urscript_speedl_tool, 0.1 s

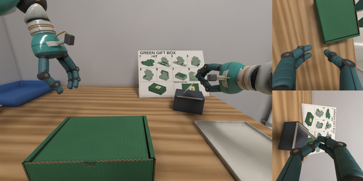R 243 94 438, -22 20 95, -3 -98 20, 0, tips 0 -3 144, 12 7 146, -12 9 146. L -214 100 353, 25 97 -6, -26 1 -97, 32, tips 0 26 146, 12 -24 147, -12 -24 146. Base. Head 0 18. Camera 260, 0 31 95, 100 0 0

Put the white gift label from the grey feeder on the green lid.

speedl(in_tool([-0.004, 0.008, -0.019, 0.00, 0.00, 0.00]), a=5) # right
rq_move(255) # right
set_thumb([0.000, 0.000, 0.000]) # right
set_index([0.000, -0.012, 0.001]) # right
set_middle([0.000, -0.015, 0.002]) # right
speedl(in_tool([0.000, 0.000, 0.000, 0.00, 0.00, 0.00]), a=5) # left
rq_move(189) # left
set_thumb([0.000, 0.000, 0.000]) # left
set_index([0.000, 0.000, 0.000]) # left
set_middle([0.000, 0.000, 0.000]) # left
set_base([0.000, 0.000, 0.00])
set_head([0.00, 0.00])
